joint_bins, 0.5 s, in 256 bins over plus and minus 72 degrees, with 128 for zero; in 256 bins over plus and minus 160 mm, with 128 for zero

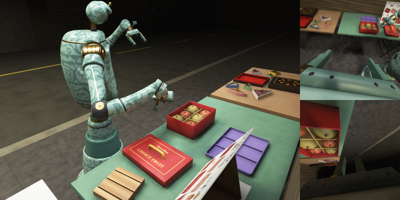R joints 4 49 2 112 107 -82 -24, 435 -292 161, 40 63 -66, -87 49 -6, 26. L joints -2 70 45 122 -101 103 -61, 367 363 418, 51 -58 -63, -82 -56 -13, 110. Torso joints 421. Base. Camera 159 -1286 637, 16 90 -41, 98 -18 -1

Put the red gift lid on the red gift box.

100 120 165 132 127 129 80 59 128 128 128 128 128 128 128 255 128 128 128 128
